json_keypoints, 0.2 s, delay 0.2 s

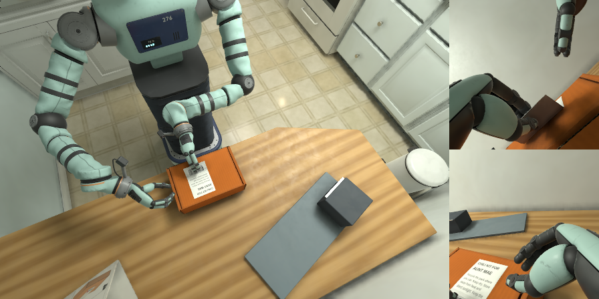R 593 -150 986, -8 83 -56, 100 8 -3, 15, tips 13 25 105, 18 53 105, 3 53 105. L 538 -52 951, 71 4 -71, -71 -2 -71, 0, tips 12 -35 104, 17 -45 105, 3 -46 104. Base. Camera 791 -49 1662, -36 15 -92, 38 93 0
{"right": {"points": [603.5, -248.9, 1052.9, 575.8, -151.0, 986.8, 610.9, -148.3, 985.6], "thumb": [12.6, 25.3, 104.5], "index": [17.6, 53.3, 105.2], "middle": [3.0, 53.0, 104.9]}, "left": {"points": [453.1, -56.3, 1036.0, 531.0, -52.3, 944.2, 545.1, -51.9, 958.4], "thumb": [12.5, -34.7, 103.6], "index": [16.9, -45.2, 105.3], "middle": [3.5, -46.1, 104.5]}, "base": [0.0, 0.0, 0.000]}

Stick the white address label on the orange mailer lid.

{"right": {"points": [603.7, -248.7, 1053.1, 576.0, -151.0, 986.9, 611.0, -148.2, 985.7], "thumb": [12.2, 25.3, 103.8], "index": [17.5, 53.4, 105.0], "middle": [3.7, 52.9, 105.2]}, "left": {"points": [487.0, -56.5, 1051.4, 527.2, -53.0, 936.6, 562.9, -52.0, 956.4], "thumb": [12.5, -20.4, 103.9], "index": [17.0, -56.5, 105.3], "middle": [3.4, -56.9, 105.4]}}
